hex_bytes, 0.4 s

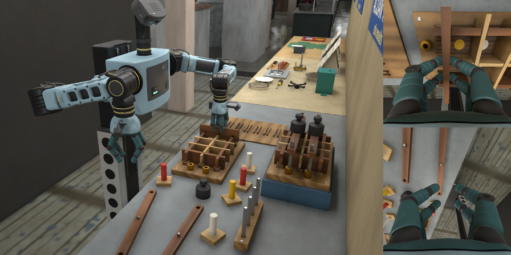R -190 478 899, 0 100 0, -100 0 5, 26, tips 19 -21 131, 19 21 131, -19 21 131, -19 -21 131. L 126 595 1376, 1 100 1, -39 2 -92, 5, tips 18 9 130, 19 -12 131, -19 -12 130, -19 10 130. Base. Camera 693, 0 39 92, 100 0 0

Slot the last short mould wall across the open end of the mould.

800800800800800800C4C8008008008008008008008008008008008007FA80387C800800800FF0800800800800800800800800800800800800800800800
